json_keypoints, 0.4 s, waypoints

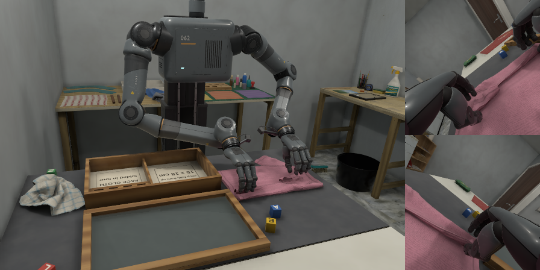R 501 47 32, 35 0 -94, 94 1 35, 26, tips 17 26 123, 25 69 125, 6 69 124, -14 67 121. L 447 270 37, 35 -1 -94, -94 0 -35, 34, tips 17 -21 123, 26 -72 125, 6 -72 124, -15 -72 121. Base. Camera 1278 -391 541, -88 31 -36, 32 95 4
{"right": {"points": [459.2, 46.5, 144.1, 479.3, 46.8, 23.7, 522.3, 47.2, 39.6], "thumb": [16.9, 26.4, 123.4], "index": [25.5, 68.6, 124.6], "middle": [5.6, 68.9, 124.5], "ring": [-14.4, 67.0, 121.1]}, "left": {"points": [404.5, 270.7, 149.3, 421.3, 269.6, 27.5, 472.1, 269.7, 46.6], "thumb": [17.0, -21.2, 123.4], "index": [25.8, -71.7, 124.6], "middle": [5.6, -72.1, 124.2], "ring": [-14.8, -72.0, 120.8]}, "base": [0.0, 0.0, 0.000]}

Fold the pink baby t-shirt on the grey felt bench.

{"right": {"points": [473.5, 47.5, 147.5, 476.4, 46.9, 25.3, 521.1, 47.5, 35.0], "thumb": [16.9, 25.5, 123.8], "index": [25.6, 68.2, 124.7], "middle": [5.6, 67.8, 124.5], "ring": [-14.7, 68.2, 121.0]}, "left": {"points": [438.3, 264.5, 153.6, 430.4, 263.2, 30.8, 484.1, 263.4, 39.4], "thumb": [17.2, -21.3, 123.4], "index": [26.2, -72.1, 124.7], "middle": [5.6, -72.4, 124.0], "ring": [-14.4, -72.1, 120.8]}, "base": [-0.1, 0.0, -0.001]}
